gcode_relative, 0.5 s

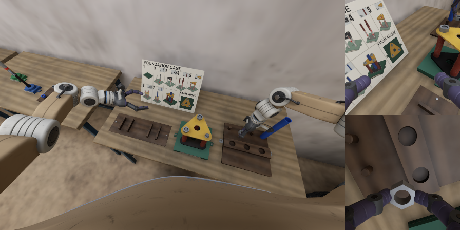R 358 -427 111, 1 -1 -100, -72 69 -1, 23, tips 0 -20 144, 0 20 144. L 522 108 253, 25 -83 -50, -96 -28 0, 83, tips 0 50 146, 0 -50 146. Base. Head -5 57. Camera 86 -8 774, 54 -5 -84, -9 -100 0

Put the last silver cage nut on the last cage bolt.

T1 G91 G1 X-5.4 Y47.3 Z37.7 A-0.2 B0.0 C41.9 S8.5
